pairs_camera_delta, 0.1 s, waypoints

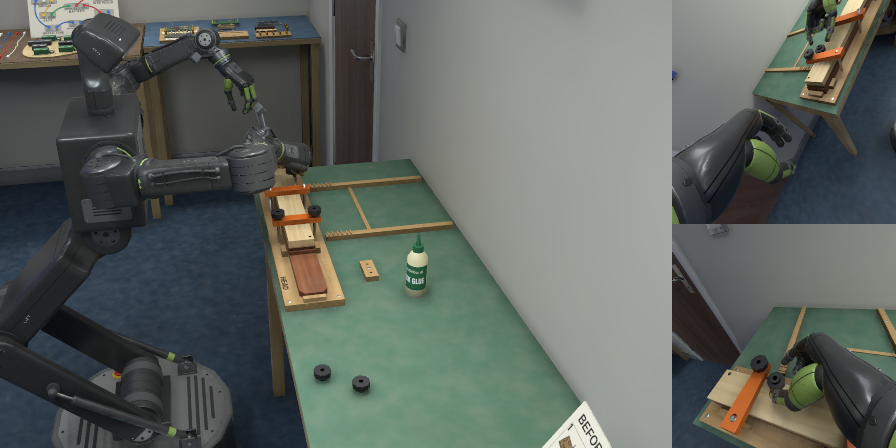R -117 -164 1972, -13 29 95, 98 -10 17, 25, tips 15 19 124, 15 74 125, 7 43 75, -10 40 66, -22 39 60. L -292 -353 2215, 0 88 48, -92 -19 35, 26, tips 15 -26 124, 24 -67 126, 6 -67 126, -10 -40 66, -21 -39 59. Base. Camera 916, 0 -87 -48

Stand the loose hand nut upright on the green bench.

R: position x=-3 y=+6 z=+12 rotation rx=-0.1 ry=+0.0 rz=+0.4 grip=-1 thumb thumb_x=+0 thumb_y=+0 thumb_z=+0 index index_x=+0 index_y=+0 index_z=+0 middle middle_x=+0 middle_y=+0 middle_z=+0 ring ring_x=+0 ring_y=+0 ring_z=+0 little little_x=+0 little_y=+0 little_z=+0 | L: position x=-1 y=+0 z=-1 rotation rx=+0.1 ry=+0.6 rz=+0.2 grip=+1 thumb thumb_x=+0 thumb_y=+0 thumb_z=+0 middle middle_x=+0 middle_y=-1 middle_z=+0 ring ring_x=+0 ring_y=+0 ring_z=+0 little little_x=-1 little_y=+0 little_z=+0 | base forward=+0 left=+1 turn_left=+0.0
